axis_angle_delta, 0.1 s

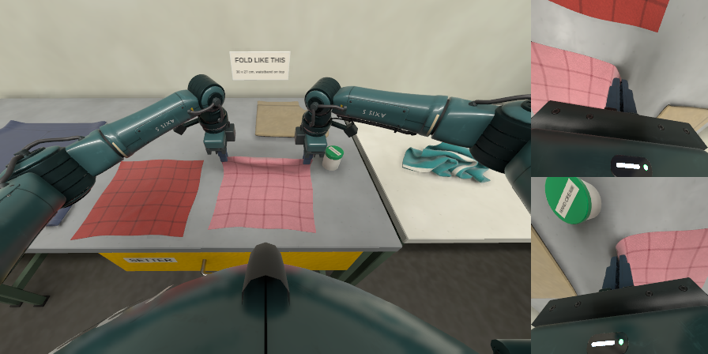R 553 -122 915, 14 0 -99, -99 -1 -14, 3. L 561 124 918, 13 -1 -99, 99 2 13, 2. Base. Head 0 48. Camera 108 0 1331, 67 0 -74, 0 -100 0

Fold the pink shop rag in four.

right position: -2.1 0.1 1.5; rotation: 0.00 -1.00 0.00 2.3; gripper: 0.6
left position: -2.1 0.1 1.5; rotation: 0.01 -1.00 -0.03 2.0; gripper: 0.0
base: 0.0 0.0 0.0
